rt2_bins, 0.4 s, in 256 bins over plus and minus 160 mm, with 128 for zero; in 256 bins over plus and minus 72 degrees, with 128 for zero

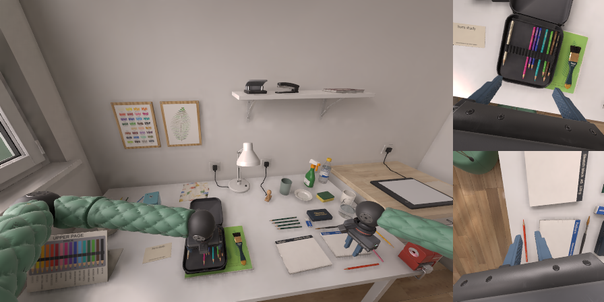R 655 -454 116, -1 1 -100, 91 42 0, 26. L 550 155 160, 27 7 -96, 25 -97 -1, 104. Base. Camera 153 10 789, 89 13 -43, 14 -99 0

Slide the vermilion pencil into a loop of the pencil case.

0 128 67 99 127 128 115 195 128 128 128 128 128 128 15 128 128 128
